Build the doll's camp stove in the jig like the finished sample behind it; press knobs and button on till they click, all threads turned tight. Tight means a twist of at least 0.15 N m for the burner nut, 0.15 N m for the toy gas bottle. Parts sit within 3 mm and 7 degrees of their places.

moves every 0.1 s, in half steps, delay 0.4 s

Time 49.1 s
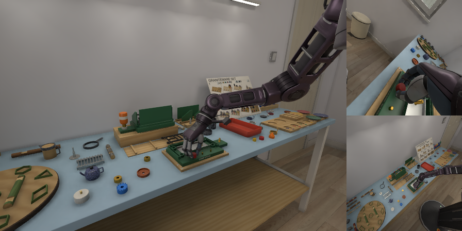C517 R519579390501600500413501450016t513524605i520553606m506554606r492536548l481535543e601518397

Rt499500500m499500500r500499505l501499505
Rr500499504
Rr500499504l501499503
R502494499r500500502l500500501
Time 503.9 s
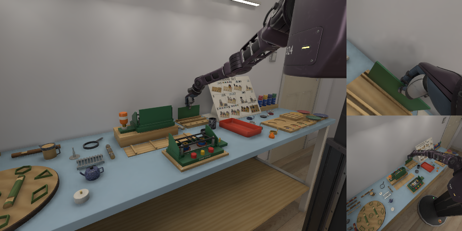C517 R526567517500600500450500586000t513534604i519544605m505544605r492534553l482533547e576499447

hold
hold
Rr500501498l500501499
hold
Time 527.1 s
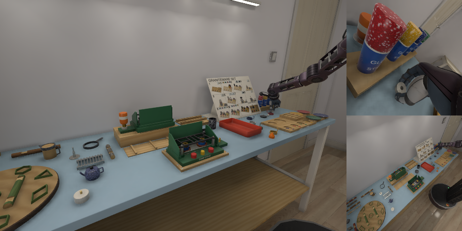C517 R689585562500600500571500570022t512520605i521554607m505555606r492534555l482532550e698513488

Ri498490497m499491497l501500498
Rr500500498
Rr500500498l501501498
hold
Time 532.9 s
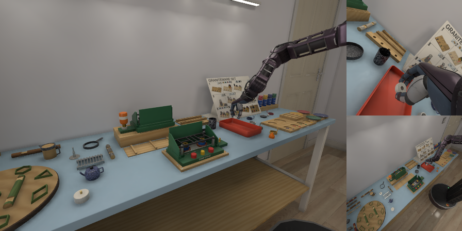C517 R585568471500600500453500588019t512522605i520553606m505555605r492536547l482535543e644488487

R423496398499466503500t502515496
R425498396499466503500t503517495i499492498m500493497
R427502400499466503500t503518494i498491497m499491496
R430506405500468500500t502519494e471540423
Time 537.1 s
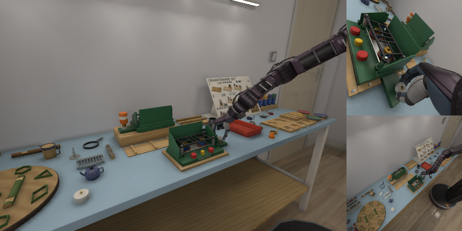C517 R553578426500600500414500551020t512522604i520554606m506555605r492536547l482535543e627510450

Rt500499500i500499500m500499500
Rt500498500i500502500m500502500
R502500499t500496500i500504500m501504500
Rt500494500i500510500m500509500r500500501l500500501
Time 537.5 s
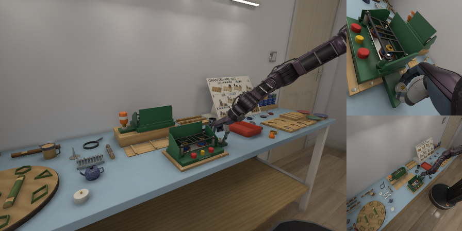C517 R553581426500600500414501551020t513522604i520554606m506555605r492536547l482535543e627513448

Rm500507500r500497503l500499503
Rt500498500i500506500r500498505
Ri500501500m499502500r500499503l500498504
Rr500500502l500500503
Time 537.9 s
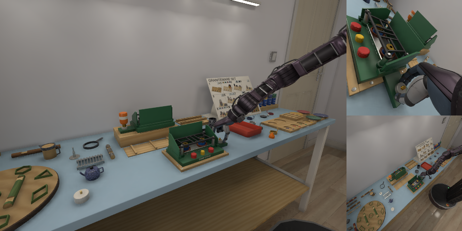C517 R553582426500600500414500551028t512518604i520558606m506559605r492536547l482535543e628514447

Rr500500502
Rl501500501
Rm500499500r500500502l500500501
Rr500500502
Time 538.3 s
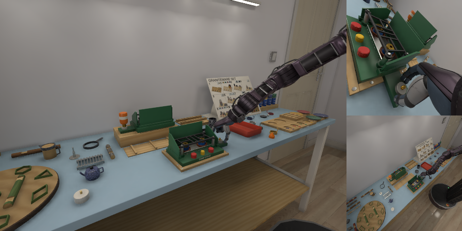C517 R553582426500600500414500551035t512515604i520564606m505564605r492534551l482533547e628514447

R502498499l500500501
R501486497r500500502l501499501
R500472500
R501450502
R507434507t500495500i500505500m500506500
R520436525500504500500t500492500i500507500m500508500
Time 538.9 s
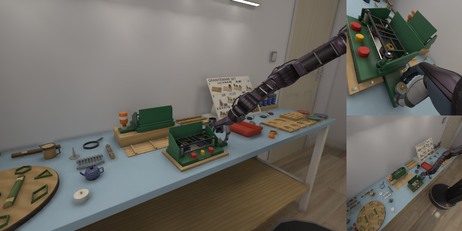C517 R553582426500600500414500551035t512516604i520563606m505563605r492534554l482533549e628514447

R535452548500506500500t500493500e525480568
R551472574500510500500e540486579
R562484591500510500500e554490587
R566492598500512500500e565494584
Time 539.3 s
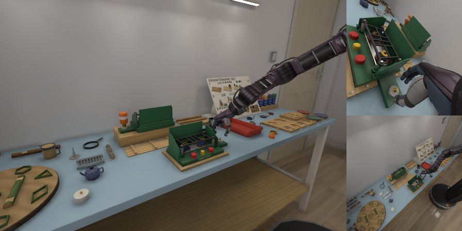C517 R554572427500600500414500551039t512514604i520565606m505566606r492534556l482533550e628511452

R569492601502512499500e570490581
R568492596502512499500e571488573
R568492596500512500500e575486567
R568492596500512500500e579482562
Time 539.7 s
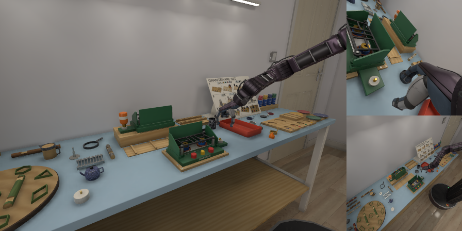C517 R563567441500600500417500556049t512508604i520570606m505571605r492534556l482533550e635508466

R566492598500512500500e580480557
R566492598502512499500e578478551
R566492598501510497500e579476545
R568492596499510498500e579472541
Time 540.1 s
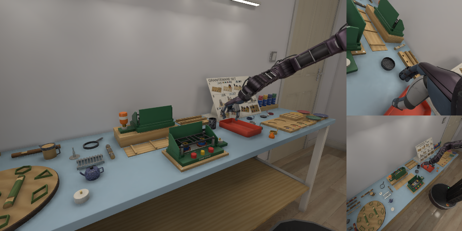C517 R576566460499600500422500562049t512508604i520570606m505571605r492534556l482533550e648506481

R568492596500512500500e580470535
R568492596500512500500
R568492599500512500500
R565492596500512500500
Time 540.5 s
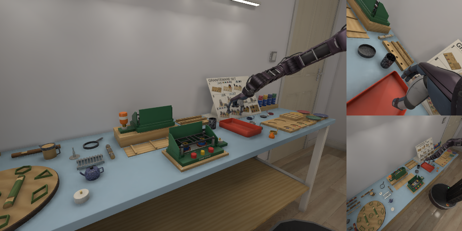C517 R588564479500600500426500568049t512508604i520570606m505571605r492534556l482533550e663502491

R563492593502512499500
R551492572502510499500
R537494550
R519496524
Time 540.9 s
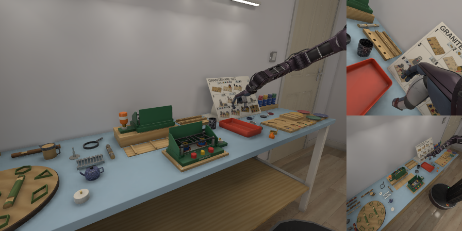C517 R601563497500600499432500573049t512508604i520570606m505571605r492534556l482533550e677497497

R506498508500502500500
hold
hold
hold
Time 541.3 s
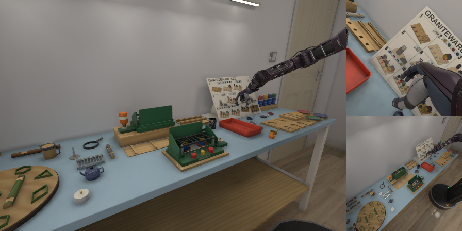C517 R610562510500600500436500577049t512508604i520570606m505571605r492534556l482533550e687493499

R501500497
hold
B496495505
B490487513
B482477524
B476468533
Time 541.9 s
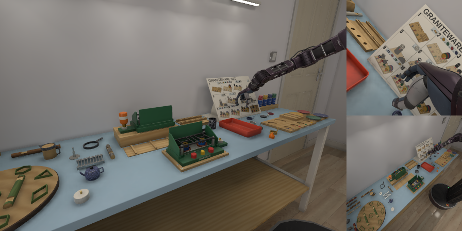C517 R610562511500600500437500577049t512508604i520570606m505571605r492534556l482533550e688493499

B470459541
B466452547
B462447553
B460445555
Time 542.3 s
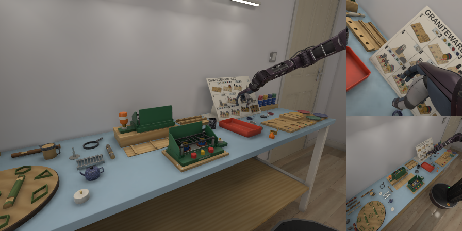C517 R611562510500600500434500575049t512508604i520570606m505571605r492534556l482533550e690493501

B459444556
B460444556
B462447553
B466452548
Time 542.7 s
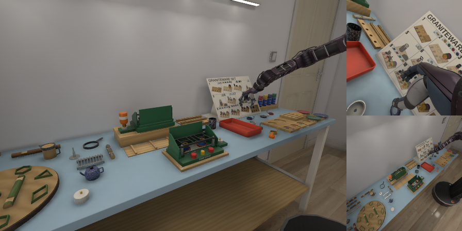C517 R617562509500600500425500566049t512508604i520570606m505571605r492534556l482533550e696493509

B469458543
B475466535
B482475525
B489485514
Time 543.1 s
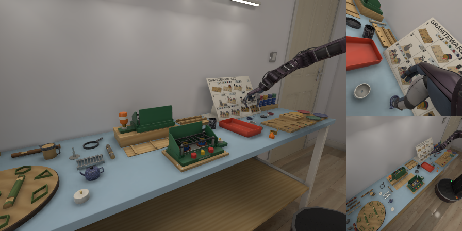C517 R624562508500600500415500553049t512508604i520570606m505571605r492534556l482533550e702493520

hold
hold
hold
hold
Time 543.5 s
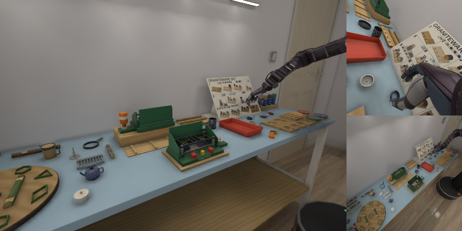C517 R629562507500600500410500544049t512508604i520570606m505571605r492534556l482532550e705493529

hold
hold
hold
hold
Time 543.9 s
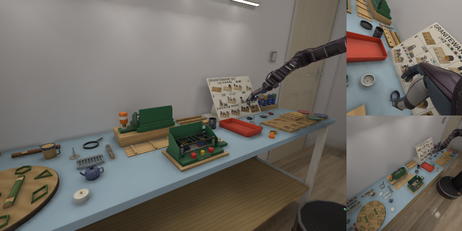C517 R628562507500600500410500543049t512508604i520570606m505571605r492534556l482533550e705493529

hold
Re506512498
Re517528496
Re523544491
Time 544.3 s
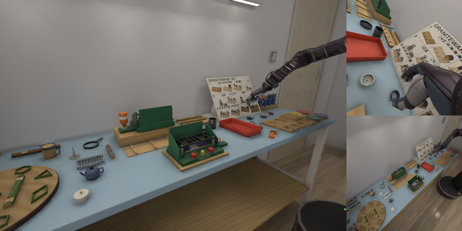C517 R629562507500600500410500543049t512508604i520570606m505571605r492534556l482533550e705493529

Re525548488
Re523550484
Re523552480
Re523554477
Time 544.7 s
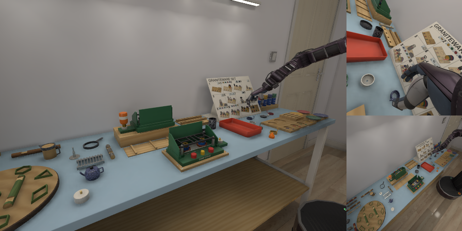C517 R629562507500600500410500543049t512508604i520570606m505571605r492534556l482532550e706495529

Re522556473
Re519558468
Re518558463
Re517558457
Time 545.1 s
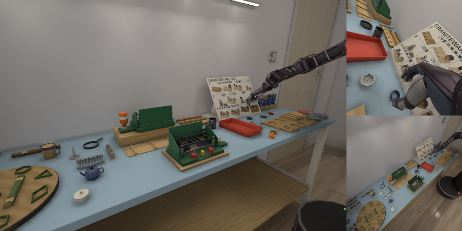C517 R629562507500600500410500543049t512508604i520570606m505571605r492534556l482533550e711507525

Re512556453
hold
hold
hold
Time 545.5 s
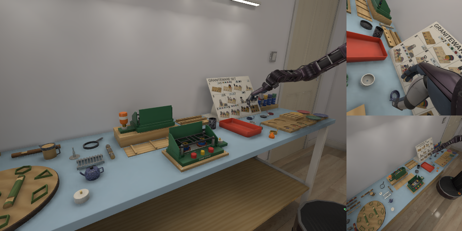C517 R629562507500600500410501543049t512508604i520570606m505571605r492534556l482532550e714515520

R514494507500502500500
R533488516500504500500
R562478530500506500500
R584470542500508500500
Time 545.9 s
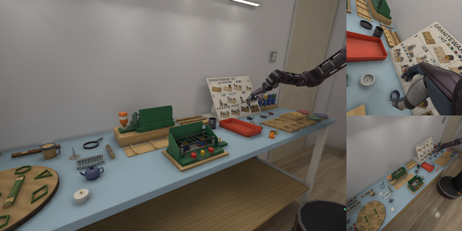C517 R629562507500600500410500543049t512508604i520570606m505571605r492534556l482532550e715522514

R598464552500510500500e596456548
R602464554500510500500
R602464554500512500500
R600464555502512499500
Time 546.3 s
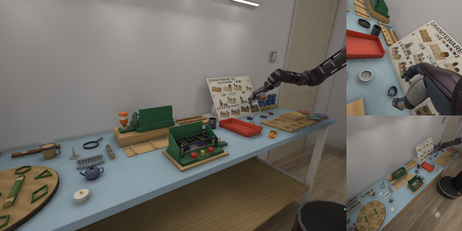C517 R634560510500600500411500545049t512508604i520570606m505571605r492534556l482532550e720520517

R587464564502512499500
R569464576502510499500
R544462593499510498500
R528462605499510498500
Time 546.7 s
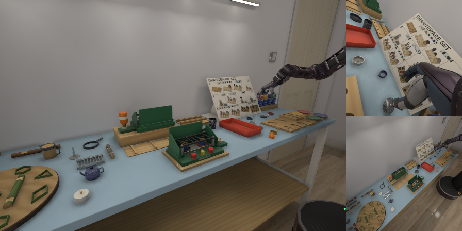C517 R655553522500600500415500552049t512508604i520570606m505571605r492534556l482532550e743506529

R518464611500512500500
R517464614502512499500
R517468614502512499500
R516474612502510499500
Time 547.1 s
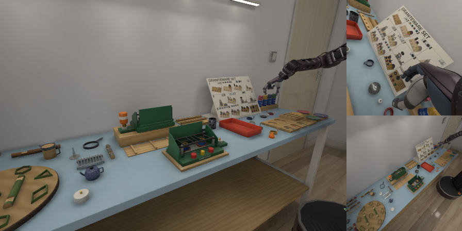C517 R666547535500600500418500557049t512508604i520570606m505571605r492534556l482532550e752493533

R515498608503510501500
R515524604503510501500
R513548593502510499500
R513560590500508500500
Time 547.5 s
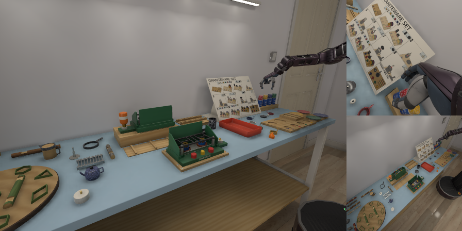C517 R670540556500600499422501563049t512508604i520570606m505571605r492534556l482532550e755489533

R515558589502510499500
R517550592503510501500
R511534577503508501500
R507518553
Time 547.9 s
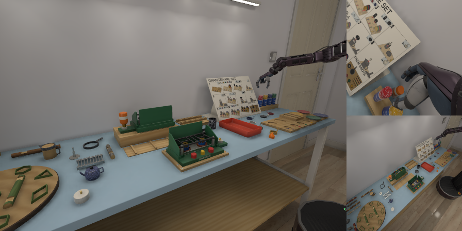C517 R673545578500600499427501568049t512508604i520570606m505571605r492534556l482532550e748485536

R502504528502502499500
hold
hold
hold
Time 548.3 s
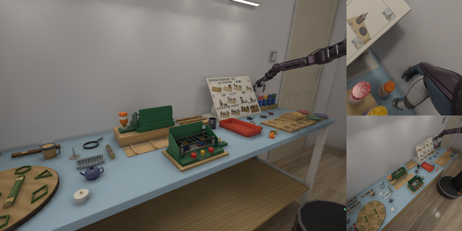C517 R675553593500600500430500572049t512508604i520570606m505571605r492534556l482532550e742491535

hold
hold
hold
R501498497
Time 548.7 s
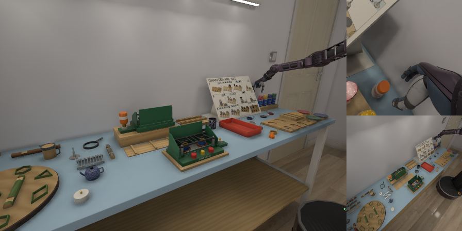C517 R675553597500600500431500572049t512508604i520570606m505571605r492534556l482532550e738493535

hold
R495504496
R486514493
R482534491
R482552491
R490554492
R495542496
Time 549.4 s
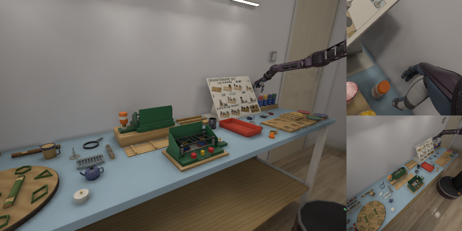C517 R675554597500600500431500572049t512508604i520570606m505571605r492534556l482532550e738493535

R501522497
hold
hold
hold
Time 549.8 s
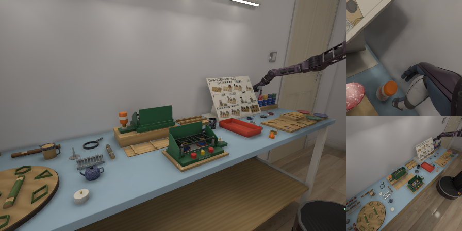C517 R672563596500600500431500572049t512508604i520570606m505571605r492534556l482532550e732500532

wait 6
R499496496
hold
hold
R501498497
hold
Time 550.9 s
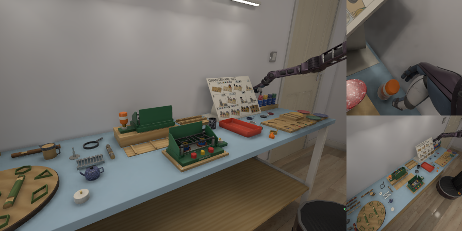C517 R672565596500600500431500572049t512508604i520570606m505571605r492534556l482532550e731501532

R498500497
R493504493
R487510492
R487516492
R488522493
R494528495
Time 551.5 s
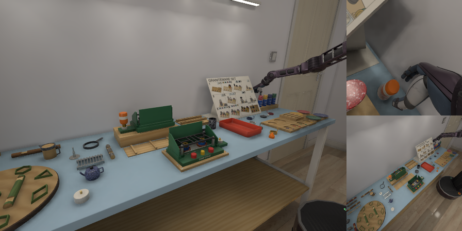C517 R672565596500600500431500572049t512508604i520570606m505571605r492534556l482532550e731501531

R497530495
R499524496
R499514496
hold
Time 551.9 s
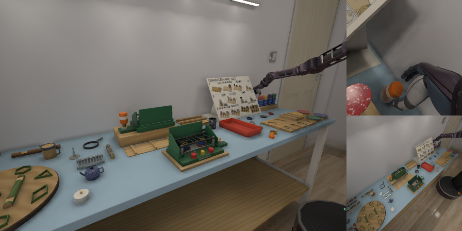C517 R670567595500600500431500572049t512508604i520570606m505571605r492534556l482532550e728503530

R501500497
hold
Rt500506500i500496500m500495500
hold
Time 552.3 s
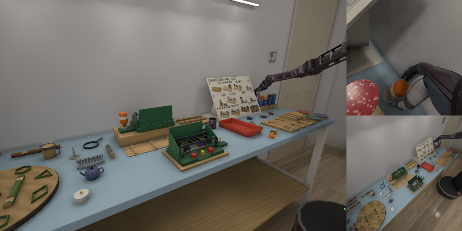C517 R669572595500600500431500572049t512508604i520570606m505571605r492534556l482532550e724506529

Rm500495500
Rt500504500i500494500m500495500
Rt500504500i500494500m500495500
Rt500504500i500494500m500495500
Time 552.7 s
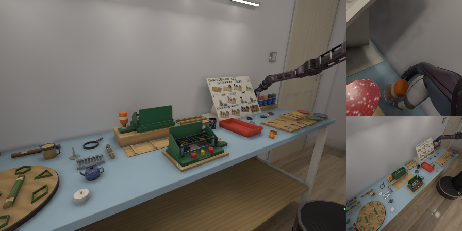C517 R669573595500600500431500572045t512510604i520568606m505569605r492534556l482532550e723506529

Rt500504500i500493500m500495500
Rt500502499i499497499m500499499
Rt501511498i499494498m500496498r500500499l500500499
Rt502520495i499491497m500492497r500500497l500500498
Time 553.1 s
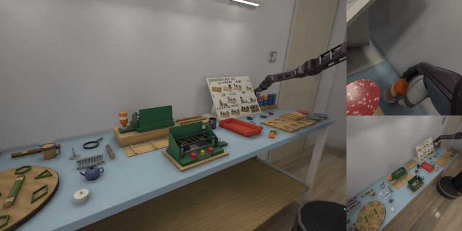C517 R669573595500600500431500572034t513515605i520562606m505563606r492534556l482532550e723506529

Rt502524494i499489497m500490497
Rl501500498
Ri498488497m500490497r500500498l501501498
Rr500500498
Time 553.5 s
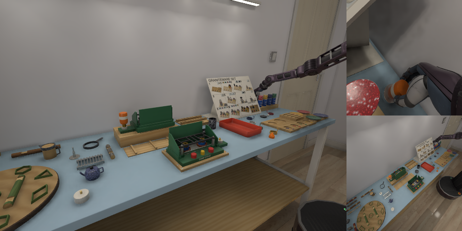C517 R669573595500600500431500572032t512515604i520560605m505561605r492534555l482533550e723506529

Rr500500498l500500498
hold
R502492496r500500498l500500498
R502484496
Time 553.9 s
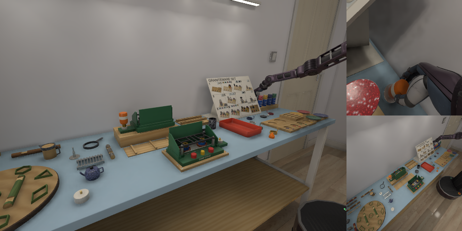C517 R669573595500600500431500572031t512517604i520560605m505561605r492533552l483533547e723506529

R502462492500498500500
R500438486500494500500r500501498l500501499
R499414474500486500500
R497398461500478500500
R495390450500472500500
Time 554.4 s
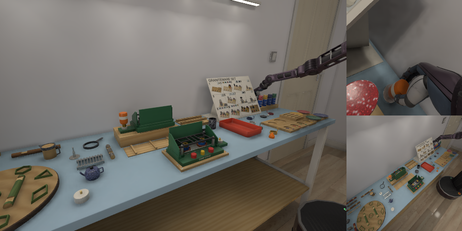C517 R669571595500600500431500572031t512517604i520560605m505561605r492533550l482533545e724505529

R496388445498470501500t503523494r499501499l500501499e556398529
R493398437498466501500e550406519
R489410427498462501500e537446509
R489430416497454499500
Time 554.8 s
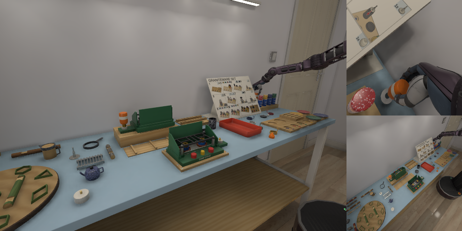C517 R669555590500600501424500565031t512517604i520560605m505561605r492534548l482534544e736498533

R491448409500448500500
R493476401500442500500
R492500396500440500500
R490518393498438501500
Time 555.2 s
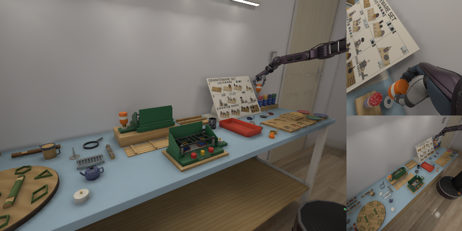C517 R667537578500600501411500546031t513517604i520560605m505561605r491535547l482535543e745482537

R489526391498438501500e505512497
R487528393498438501500
R489530391500438500500
R481528397498436501500
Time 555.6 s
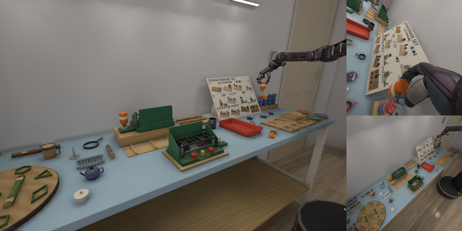C517 R666534560500600501401500511031t513517604i520560605m505561605r491535547l482535543e750486535

R470528407498438501500
R455526424498442501500e436538498
R441524441500446500500e423580482
R426524449500446500500
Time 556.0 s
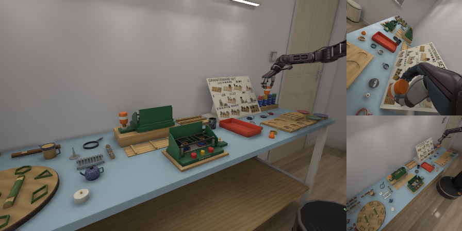C517 R664539540500600501404500472031t513517604i520560605m505561605r491535547l482535543e750487535

R415524449500444500500e381574467
R408524447500442500500e369542468
R405524446498440501500e363514465
R413522450501444502500e369496464
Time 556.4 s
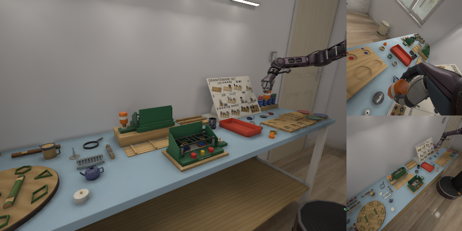C517 R654545526500600500424500436031t513517604i520560605m505561605r491535547l482535543e735497534

R430516461501456502500e393486467
R452508472501470502500e426486473
R477502487501484502500e461490485
hold
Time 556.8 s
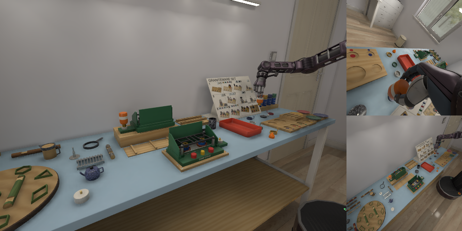C517 R639550517501600499449500414031t513517604i520560605m505561605r491535547l482535543e716503529

hold
hold
hold
B501502499
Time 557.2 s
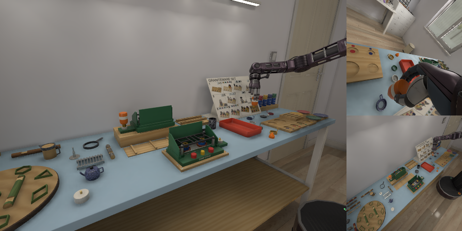C517 R631551513500600500466500406031t513517604i520560605m505561605r491535547l482535543e700500523

B503506498
B505512496
B507518493
B510524491
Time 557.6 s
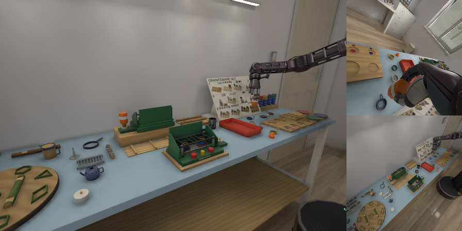C517 R631552513500600500466500406031t513517604i520560605m505561605r491535547l482535543e700500523

R501498494 B513530489
B516535487
B518541484
B520546482
